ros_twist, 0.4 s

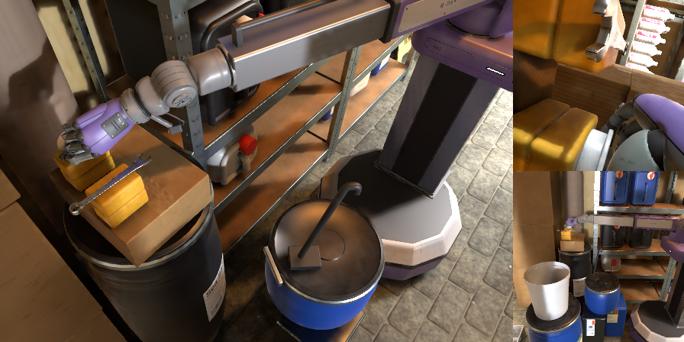R 958 -431 1034, 30 -83 -47, 94 34 0, 42, tips 15 4 122, 15 87 117, 6 36 87, -8 31 78, -18 32 70. Camera 1140 161 1594, -49 -39 -78, -64 77 2

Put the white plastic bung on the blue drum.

twist: {linear: {x: 0.000, y: 0.000, z: 0.000}, angular: {x: 0.00, y: 0.00, z: 0.00}}
gripper: {position: 0.034}
thumb: {thumb_x: 0.001, thumb_y: 0.012, thumb_z: -0.018}
index: {index_x: 0.003, index_y: -0.015, index_z: -0.020}
middle: {middle_x: 0.000, middle_y: 0.000, middle_z: 0.000}
ring: {ring_x: 0.000, ring_y: 0.000, ring_z: 0.000}
little: {little_x: 0.000, little_y: 0.000, little_z: 0.000}
